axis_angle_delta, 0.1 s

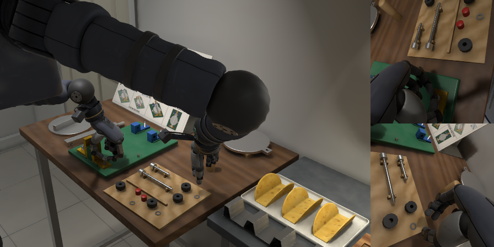R 420 -194 80, 0 0 -100, 59 81 0, 19, tips 15 30 124, 23 63 125, 7 64 125, -10 40 66, -22 39 59. L 286 87 40, -20 15 -97, -76 60 26, 4, tips 19 -33 107, 19 -58 108, 6 -45 62, -10 -43 56, -22 -42 51. Base. Camera -164 -884 699, 55 70 -46, 79 -61 0

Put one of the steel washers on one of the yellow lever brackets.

right gripper: 1.8; thumb: 0.0 0.0 0.0; index: 0.0 0.0 0.0; middle: 0.0 0.0 0.0; ring: 0.0 0.0 0.0; little: 0.0 -0.1 0.0
left position: 0.0 0.0 -0.2; gripper: 0.0; thumb: 0.1 -0.6 -0.3; index: 0.0 0.7 -0.3; middle: 0.0 0.0 0.0; ring: 0.0 0.1 0.0; little: 0.0 0.0 0.0
